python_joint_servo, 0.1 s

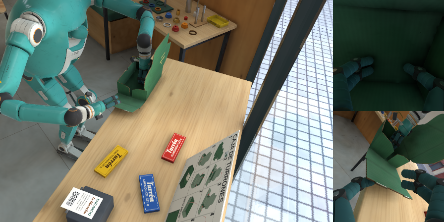R joints 22 62 0 100 128 -59 -39, 474 -254 60, 30 90 -32, 66 5 75, 47, tips 0 -33 130, 12 31 131, -12 31 131. L joints 94 37 -65 92 71 -91 -17, 525 28 12, 10 -1 -99, -1 100 -1, 59, tips 0 39 137, 12 -37 138, -12 -38 139. Torso joints 396. Base. Camera 932 -1085 959, -17 69 -70, 94 33 10
right.servo_j([0.385, 1.089, -0.003, 1.752, 2.234, -1.026, -0.678])
right.gripper.move(0.047)
right.move_thumb(0.000, -0.033, 0.130)
right.move_index(0.012, 0.031, 0.131)
right.move_middle(-0.012, 0.031, 0.131)
left.servo_j([1.648, 0.647, -1.134, 1.608, 1.232, -1.586, -0.289])
left.gripper.move(0.059)
left.move_thumb(0.000, 0.039, 0.137)
left.move_index(0.012, -0.037, 0.138)
left.move_middle(-0.012, -0.038, 0.139)
torso.move(0.396)
base.move(0.000, 0.000, 0.000)

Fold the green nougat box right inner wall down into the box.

right.servo_j([0.428, 1.097, 0.017, 1.787, 2.267, -1.035, -0.710])
right.move_thumb(0.000, -0.033, 0.129)
left.servo_j([1.644, 0.637, -1.150, 1.599, 1.218, -1.587, -0.284])
left.gripper.move(0.065)
left.move_thumb(0.000, 0.040, 0.138)
left.move_index(0.012, -0.047, 0.142)
torso.move(0.395)
